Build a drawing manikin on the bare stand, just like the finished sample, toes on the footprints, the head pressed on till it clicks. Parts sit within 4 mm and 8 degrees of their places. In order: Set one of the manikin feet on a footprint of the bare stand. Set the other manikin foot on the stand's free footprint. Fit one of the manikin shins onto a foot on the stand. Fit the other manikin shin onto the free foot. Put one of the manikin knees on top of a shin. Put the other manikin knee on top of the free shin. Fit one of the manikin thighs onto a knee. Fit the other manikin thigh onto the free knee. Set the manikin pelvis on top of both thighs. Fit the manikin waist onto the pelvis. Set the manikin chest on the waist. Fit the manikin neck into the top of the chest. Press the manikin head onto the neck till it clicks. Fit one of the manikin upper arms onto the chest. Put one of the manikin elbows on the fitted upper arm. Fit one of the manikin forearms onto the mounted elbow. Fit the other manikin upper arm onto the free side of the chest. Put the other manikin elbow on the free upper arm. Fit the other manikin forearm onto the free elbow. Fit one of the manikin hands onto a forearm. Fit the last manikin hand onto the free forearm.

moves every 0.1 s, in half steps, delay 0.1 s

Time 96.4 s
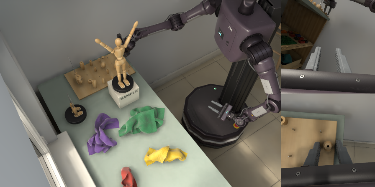C555 R459864588467586538575499566033e553812611 L607895506417488554553457573030e677823460

hold
hold
hold
hold
hold
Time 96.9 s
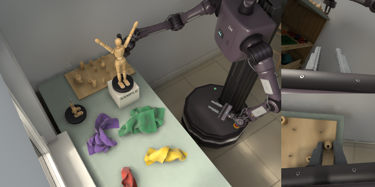C555 R458864588467586538575499566021e553812611 L607895506417488554553457573030e677823460

hold
R503498501500500500490
R503496501
R500478500
R500456500
R502430499
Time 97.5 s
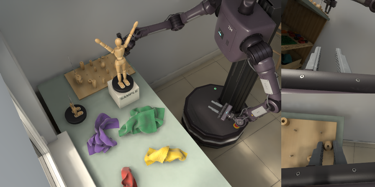C555 R458859588467586538575500567020e553812610 L607895506417488554553457573030e677823460

R503410501
R501400504497496499500
R500402506497490497500
R498416507497480497500
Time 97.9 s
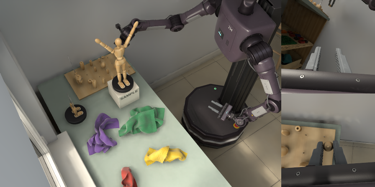C555 R458841588466587536573500568020e553811608 L607895506417488554553457573030e677823460

R498430505497472497500
R501436497497466499500
R502436487501464502500
R502440480501466502500
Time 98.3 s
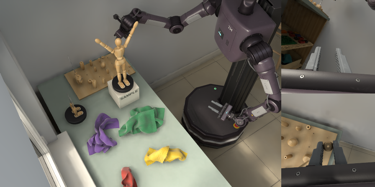C555 R458825588461588525555501583020e552811603 L607895506417488554553457573030e677823460

R497442480501466502500
R492446484501466502500
R488452485501466502500
R486456484501464502500
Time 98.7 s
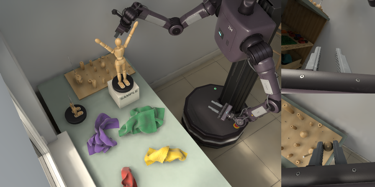C555 R456812583453587513528501596020e550807595 L607895506417488554553457573030e677823460

R485460482503464501500
R484466478503466501500
R482472479501468502500
R485480482501472502500
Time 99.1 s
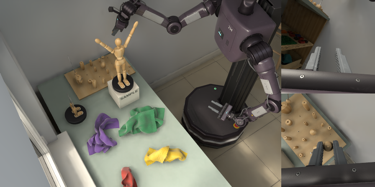C555 R452805579451587503505499600020e547802593 L607895506417488554553457573030e677823460

R489488487501478502500
R495492493501488502500
hold
hold
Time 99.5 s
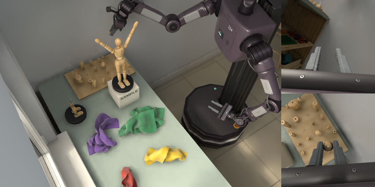C555 R450803577450586497491499600020e545798592 L607895506417488554553457573030e677823460

R503498501500500500500
B501500501
B505497507
B514491517
B524484529
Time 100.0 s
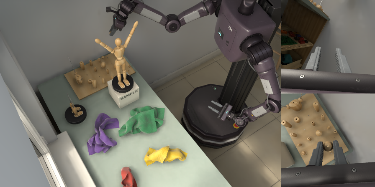C555 R449802575450586496490499599020e543798592 L607895506416488553553457573030e677823461

R495506504 B534479541
B541475551
B547472558
B551470562
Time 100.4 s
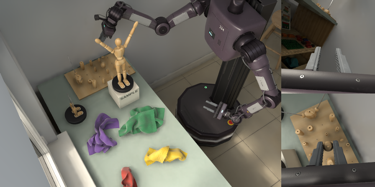C555 R432803556451587490478499598020e524798584 L597895506410488543544457579030e672823469

B554469565
B554468566
B552469563
B548472558
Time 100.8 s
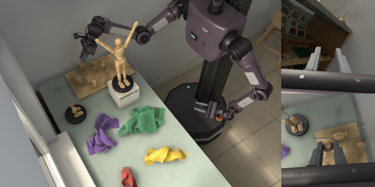C555 R406803513454587480457499590020e487798558 L578895502403489522525457587030e658823484

B542476551
B534480543
B525484532
B516490520
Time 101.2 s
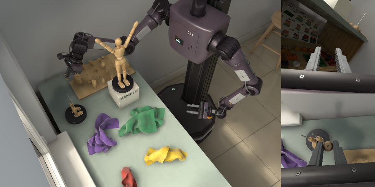C555 R395803483458587473444499583020e470798541 L567895497401489507512457590030e650823491

B506496508
hold
hold
hold
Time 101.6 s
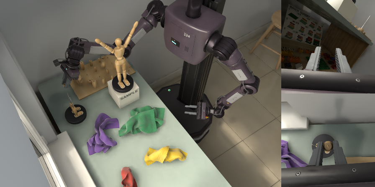C555 R394803478458587472442499582020e469798539 L566895496401488505510457590030e649823491

hold
hold
hold
hold
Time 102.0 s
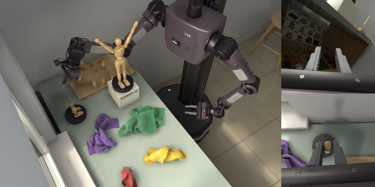C555 R394803478459587472442499582020e468798539 L566895496401488505510457590030e649823491

hold
hold
R500496492500492500500
R498494479500482500500
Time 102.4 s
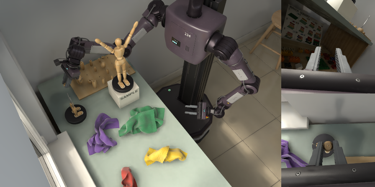C555 R394803477459587472441499581020e468797539 L566895496401488505510457590030e649823491

R495500471498474500500
R494510466498472500500
R497520475498480500500
R498528487498490500500
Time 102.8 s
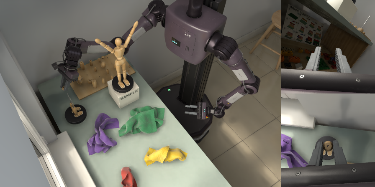C555 R393804470465587465428499569020e464792541 L566895496401488505510457590030e649823491

R501520496498496500500
hold
hold
hold
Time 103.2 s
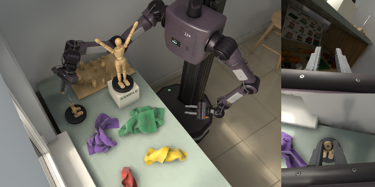C555 R393808469466586463426500567020e464793542 L566895496401488505510457590030e649823491

hold
hold
R504498501
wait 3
R505506515
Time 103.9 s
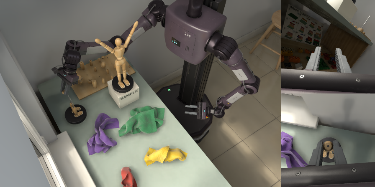C555 R393808469466586463426500567020e464793542 L566895496401488505510457590030e649823491

R507514526
R508520524
R505520517e509522506
R504518511e509520504
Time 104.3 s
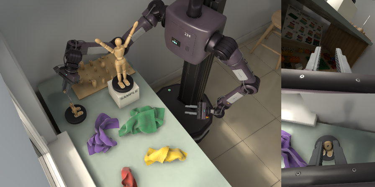C555 R394811473466586463426500567020e465797543 L566895496401488505510457590030e649823491

R503514505e505514505
R502510502e501508506
R502512502e499506508
R502512502
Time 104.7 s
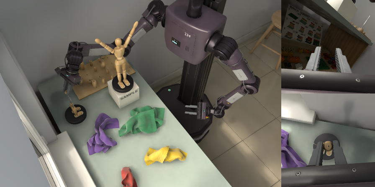C555 R394815474466586463426500567020e467801544 L566895496401488505510457590030e649823491

R502510502
R502504502
hold
hold
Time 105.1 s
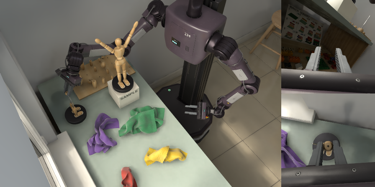C555 R394817474466586463426500567020e467802545 L566895496401488505510457590030e649823491

R502518502
R502542502
R502564500
R502574502
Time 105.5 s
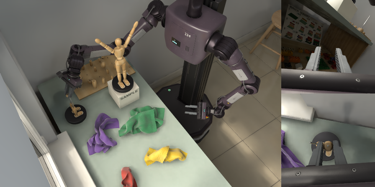C555 R394826474466587463426500567020e467806549 L566895496401488505510457590030e649823491

R502570502
R502554502
R502536502
R502520500
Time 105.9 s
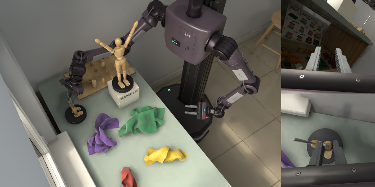C555 R394838474466587463426500567020e467810555 L566895496401488505510457590030e649823491

R502508502
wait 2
R502498500500500500510
R502498500500500500509
hold
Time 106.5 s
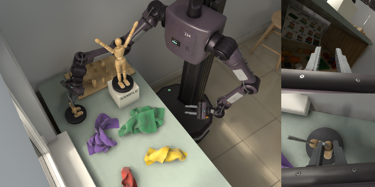C555 R394840474466586463426500567020e467811556 L566895496401488505510457590030e649823491

hold
hold
hold
R502494502
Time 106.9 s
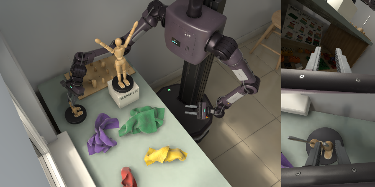C555 R394840474466586463426500567029e467810556 L566895496401488505510457590030e649823491

R502476502e503494486
R502454502e502488478
R502428500e498474467
R502406500e496462457
